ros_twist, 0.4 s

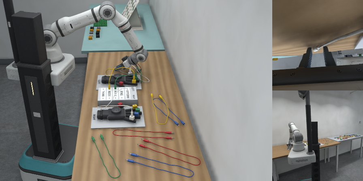R 268 -378 17, 10 81 -58, -99 13 0, 28. Base. Camera -1697 -1009 1051, 84 21 -51, 25 -97 1

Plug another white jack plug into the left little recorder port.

twist: {linear: {x: 0.000, y: 0.001, z: -0.005}, angular: {x: 0.00, y: 0.00, z: 0.00}}
gripper: {position: 0.000}
cmd_vel: {linear: {x: 0.000, y: 0.000}, angular: {z: 0.000}}
